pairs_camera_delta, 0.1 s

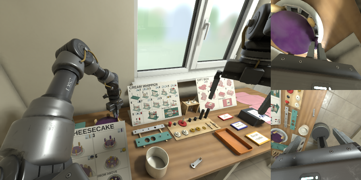R 306 36 332, 0 88 47, 77 30 -57, 110. L -139 182 774, 0 88 47, 69 -34 64, 11. Base. Camera 1357, 0 -88 -47

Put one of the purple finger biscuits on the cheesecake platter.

R: position x=+0 y=+0 z=+0 | L: position x=+0 y=+9 z=+5 rotation rx=+0.1 ry=+0.0 rz=-0.1 grip=-1 | base forward=+0 left=+0 turn_left=+0.0
